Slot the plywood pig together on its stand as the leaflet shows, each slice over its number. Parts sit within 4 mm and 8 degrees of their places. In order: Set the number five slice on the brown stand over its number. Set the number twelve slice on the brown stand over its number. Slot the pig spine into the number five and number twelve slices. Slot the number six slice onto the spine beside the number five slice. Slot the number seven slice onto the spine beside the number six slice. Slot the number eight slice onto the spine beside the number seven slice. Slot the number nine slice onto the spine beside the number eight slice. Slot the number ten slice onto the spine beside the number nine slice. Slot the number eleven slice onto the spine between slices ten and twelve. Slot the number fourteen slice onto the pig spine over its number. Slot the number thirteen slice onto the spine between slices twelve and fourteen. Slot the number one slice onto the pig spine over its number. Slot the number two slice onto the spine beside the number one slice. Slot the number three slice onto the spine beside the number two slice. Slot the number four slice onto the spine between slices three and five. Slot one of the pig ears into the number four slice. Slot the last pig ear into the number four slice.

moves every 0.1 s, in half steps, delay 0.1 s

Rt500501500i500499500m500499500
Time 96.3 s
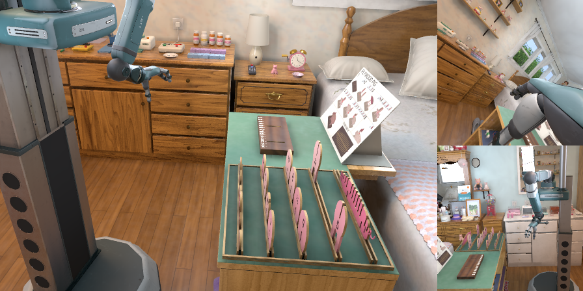C529 R447621579525588541552452571096t515488623i521606624m504606625e443508566

R512498497500502500500t500512501i500488501m500488500
R531494496499506498500t500512501i500486501
R557488492498512496500t500514501i500487500m500488500
R581482486498518494500t500512500i500488500m500488500
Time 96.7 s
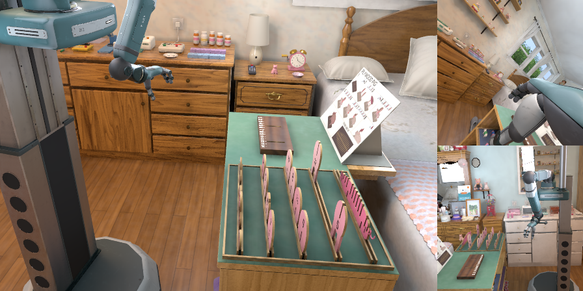C529 R451620579527588540554452569080t515499624i521593625m504595625e445507565

R595478478497520493500t500512500i500488500m500488500
R600476470494522492500t500512500i500488500m500488500
R601476462494522492500t500511500i500488500m500488500
R601476456495522493500t500510500i500488500m500488500
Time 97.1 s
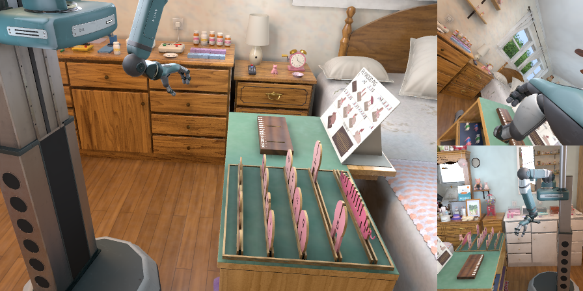C529 R471616574536587533561451562050t515514625i521578625m504581625e455500556

R596476450493522494500t500509500i500495500m500488500
R593476442493522494500t500508500i500495500m500495500
R591476437493522494500t500503500m500496500
R587474434493522494500i500499500m500499500
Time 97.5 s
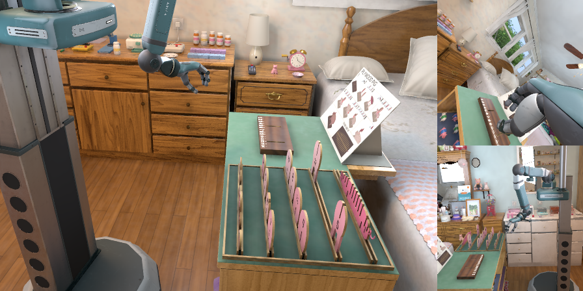C529 R491611563544587523568451554029t515524625i521569625m504569626e464493544

R583474429494520496500t501507498i500495499m500496499
R577474425494520496500t500502500i500499500m500499500
R573474420492520497500t500508498i500495499m500497499
R571476415492520497500t499499500i500501500m500501500
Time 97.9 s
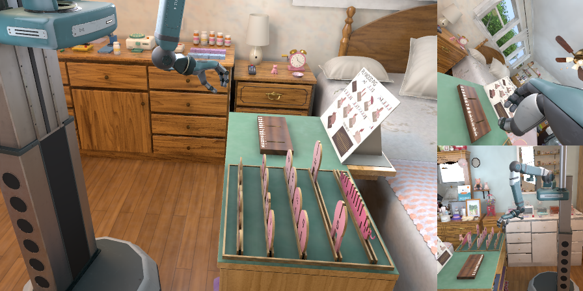C529 R508606549549586512574451546023t516528624i521566625m504566625e469486530

R565474412492520497500
R562474409493520499500t500496501
R556474405493520499500t500498501
R551474403493520499500
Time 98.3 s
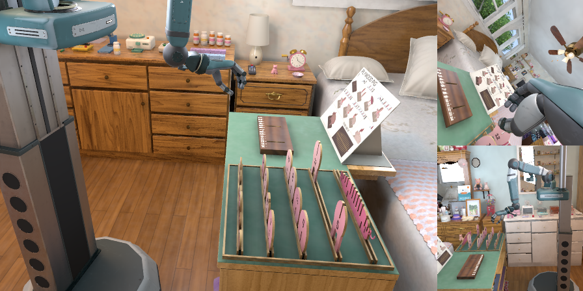C529 R522600530552586501579452537024t515527624i521566625m504567625e472481517

R546474401493520499500
R542474398493520499500
R537474396491518499500
R532474394491518499500
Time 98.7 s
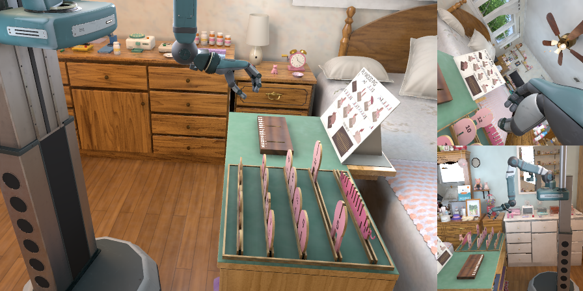C529 R531595510551585489584453528025t515527624i521566625m504567625e473475504

R526476394492518501500
R520474392494518500500
R515474390494520500500
R511474390492518501500
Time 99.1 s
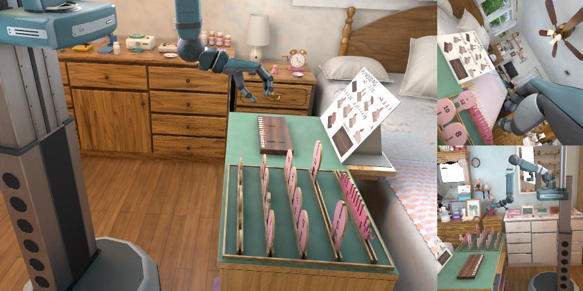C529 R536590488549584478587455520025t515527624i521566625m504567625e471471492

R506476389493518503500
R502474391493518503500
R496474391494518502500
R491474389494518502500
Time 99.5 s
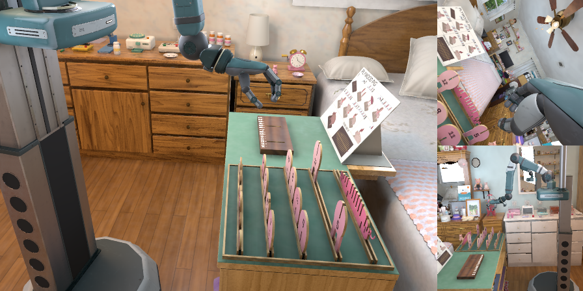C529 R537585465544584468590457510025t515527624i521566625m504567625e467466481

R486476389493518503500
R481476391493518505500
R477476393493518505500
R473476392495518504500
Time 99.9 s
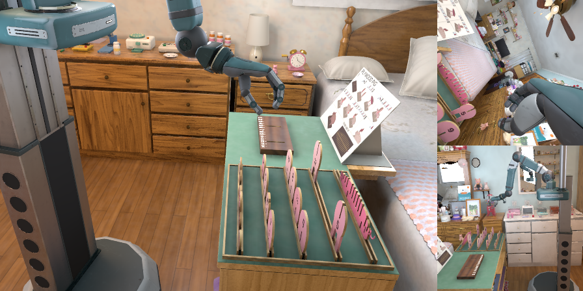C529 R534579443537584459591460500025t515527624i521566625m504567625e462463472

R466476393495518504500
R461476395493518505500
R458476398493518505500
R454476400495518504500
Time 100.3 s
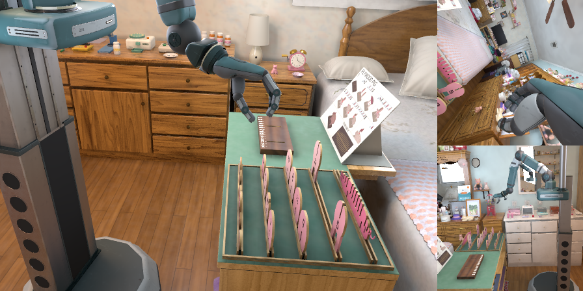C529 R527575421529583452592462490025t515527624i521566625m504567625e455459463

R448478400496518506500
R446476401496518506500
R441476405496516506500
R438478409496516506500
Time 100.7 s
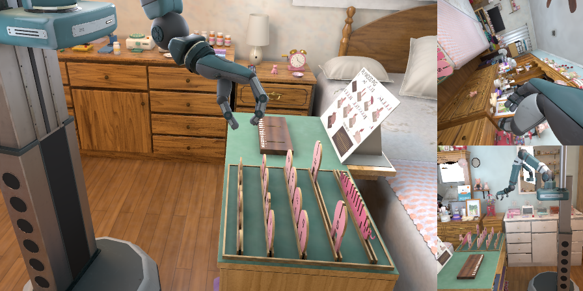C529 R516570401520583447592465480025t515527624i521566625m504567625e448456457

R433478411496516506500
R429478412497518508500
R426478416499516507500
R423478419499518507500
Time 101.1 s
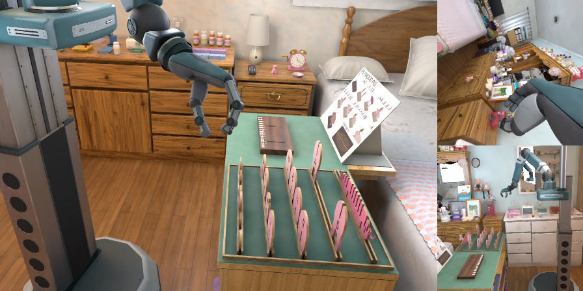C529 R502565383509582443590469470025t515527624i521566625m504567625e440453451

R441484440498512505500
R469492472
R491498493498502501500
hold
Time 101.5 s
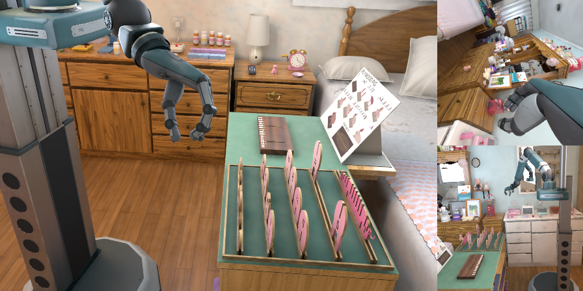C529 R493563374503582442589471464025t515527624i521566625m504567625e434451448

R499500498
R479494481501504502500
R447486455500510504500
R422480437498516505500
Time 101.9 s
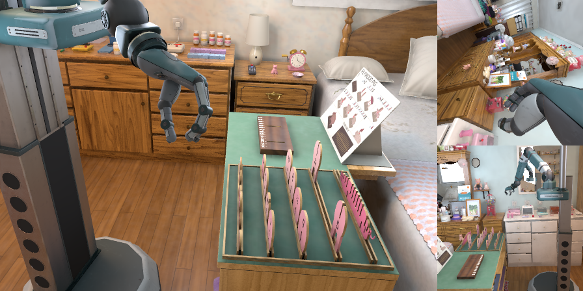C529 R490562371501582442588472462025t515527624i521566625m504567625e433451448

R412480435499516507500
R409482438500516506500
R406480441500516506500
R404480445501516508500
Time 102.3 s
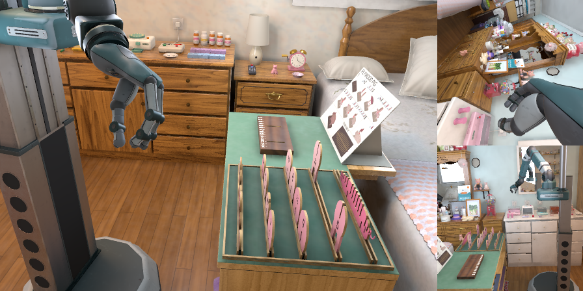C529 R472558358491581442584475452025t515527624i521566625m504567625e426449445

R401480448501516508500
R398480451500516506500
R397480454500516506500
R395482461501516508500
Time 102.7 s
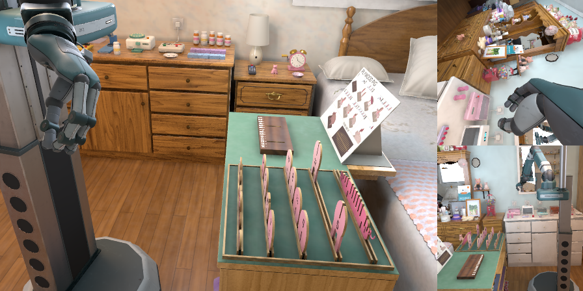C529 R451554348480581445579480442025t515527624i521566625m504567625e417447443

R394482464501516508500
R392482469500516506500
R391482472502516506500
R391482478503516507500
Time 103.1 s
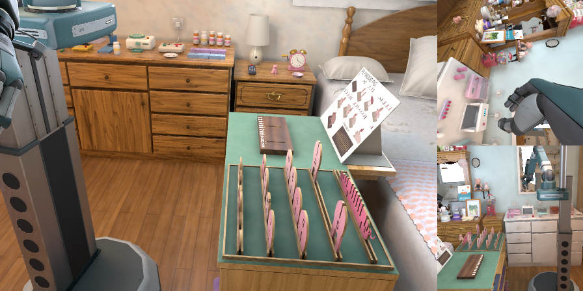C529 R429550341470580448573484433025t515527624i521566625m504567625e409445443

R390482480503516507500
R388482486503516507500
R386484491505516507500
R386484495505516507500
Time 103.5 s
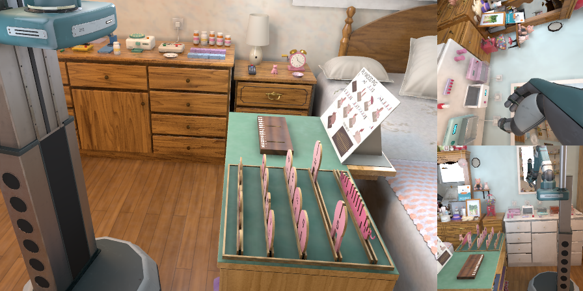C529 R407546338461580454565489425025t515527624i521566625m504567625e401443444

R387484499505516507500
R389484503504516505500
R388484507504516505500
R388484512505516507500
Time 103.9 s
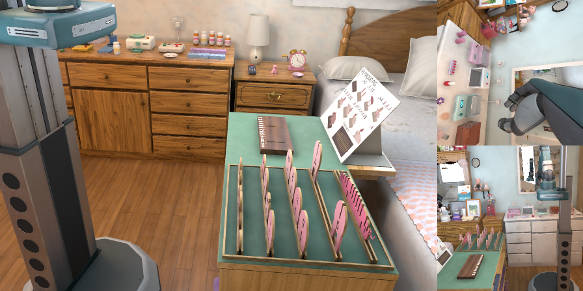C529 R384543338453579462556494418025t515527624i521566625m504567625e394442445

R390486517505514507500
R404488518504514505500
R423490517503512503500
R450494510
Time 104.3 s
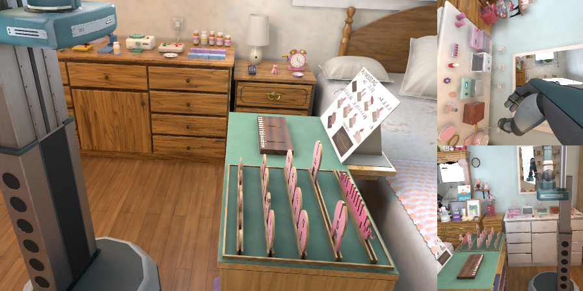C529 R363540341447579470548499412025t515527624i521566625m504567625e388441448

R476496505503502501500
hold
R498500501500500500500
hold
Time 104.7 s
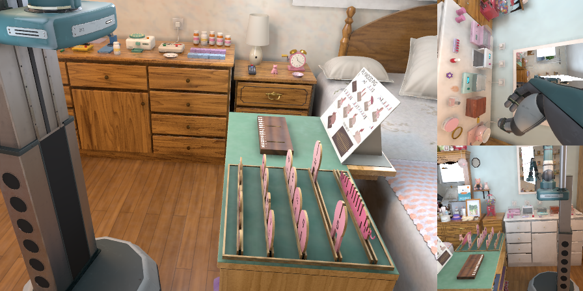C529 R359540342445579472546500411025t515527624i521566625m504567625e386440449

hold
R500502500
R500508500e500508500
R500516500e500516500
R500524500e501524502
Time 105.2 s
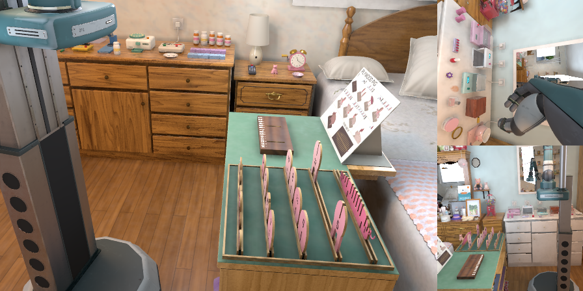C529 R359541342445579472546500411025t515527624i521566625m504567625e386441448

R500530500e501532502
R500538500e501540502
R500544500e500544500
R500552500e498546496
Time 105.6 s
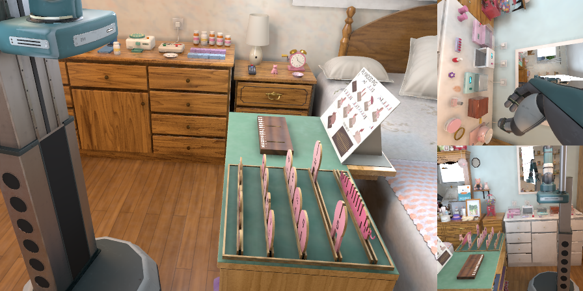C529 R359547342445579472546500411025t515527624i521566625m504567625e386448448

R500552500e498546494
R500548500e498544496
R500544500e500542500
R500542500e500544500
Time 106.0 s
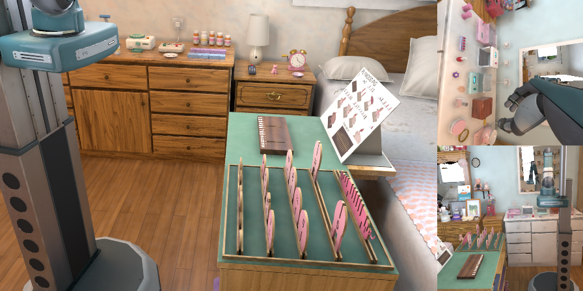C529 R359558342445579472546500411025t515527624i521566625m504567625e385457447

R500542500e500544500
R500540500e501542502
R500542500e500542500
R500540500e500542500
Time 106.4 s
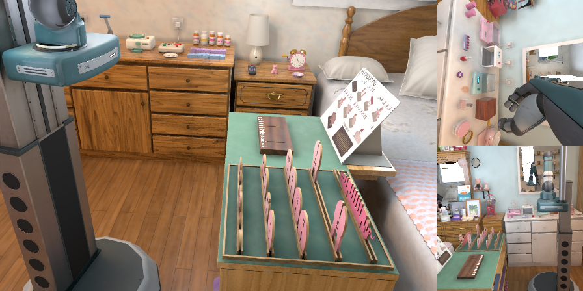C529 R359567342445579472546500411025t515527624i521566625m504567625e385466448

R500542500e500542500
R500542500e500542500
R500542500e500542500
R500540500e501540502
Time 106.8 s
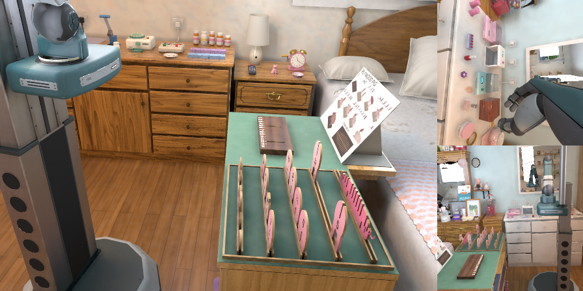C529 R359576342445579472546500411025t515527624i521566625m504567625e385475447

R500540500e501542502
R501542502e500544500
R500542500e500542500
R500540500e500542500
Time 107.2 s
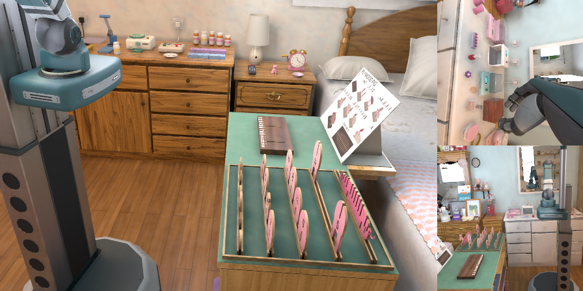C529 R359584342445579472546500411025t515527624i521566625m504567625e385484448

R500542500e500542500
R500542500e500542500
R500544500e500542500
R500544500e500544500
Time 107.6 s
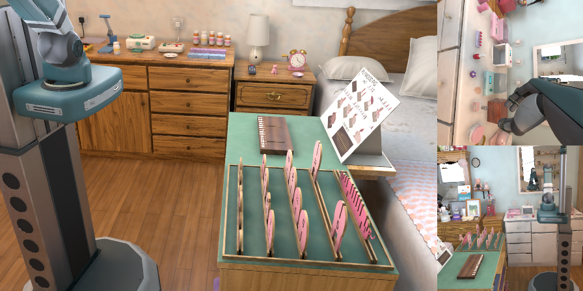C529 R359593342445579472546500411025t515527624i521566625m504567625e385493448

R500544500e500544500
R500542500e501542502
R500542500e500542500
R500540500e501542502
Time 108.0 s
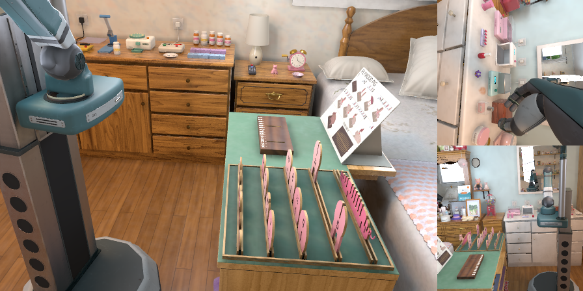C529 R359602342445579472546500411025t515527624i521566625m504567625e385502447

R500542500e501542502
R500542500e500542500
R500542500e500542500
R500542500e501542502
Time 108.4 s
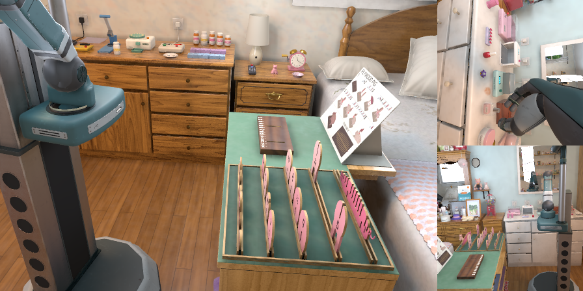C529 R359611342445579472546500411025t515527624i521566625m504567625e385511448

R500538500e502542504
R501532502e500538506
R500522500e500528506
R500516500e501518502
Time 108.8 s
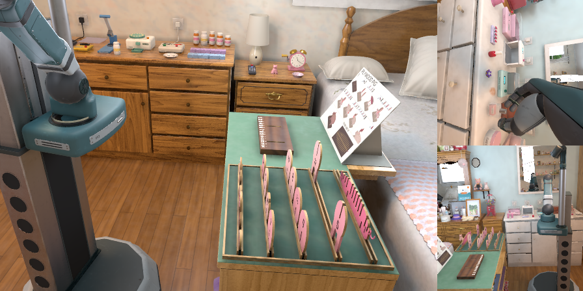C529 R359619342445579472546500411025t515527624i521566625m504567625e386519448

hold
hold
hold
hold
